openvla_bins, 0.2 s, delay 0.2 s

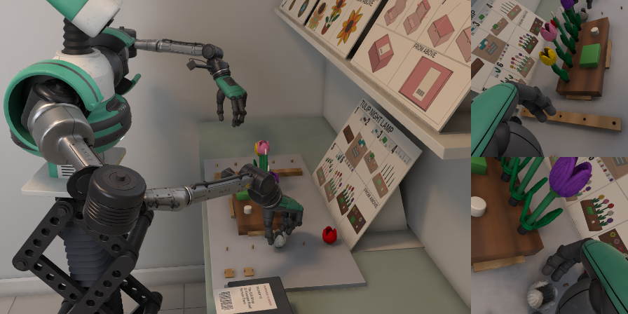R 106 189 1234, 2 91 40, 65 -32 69, 46, tips 15 16 124, 24 77 125, 6 78 125, -9 40 66, -21 39 59. L -21 -119 1600, -4 93 35, -68 -29 68, 55, tips 15 -12 124, 24 -82 125, 6 -81 125, -10 -40 66, -22 -39 59. Base. Camera 723, -2 -91 -40

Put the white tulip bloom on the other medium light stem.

128 128 128 128 128 128 112 128 130 128 128 126 128 128 126 128 128 128 128 128 128 128 128 128 128 128 128 128 145 128 128 128 128 128 128 128 128 128 128 128 128 128 128 128 128 128 128
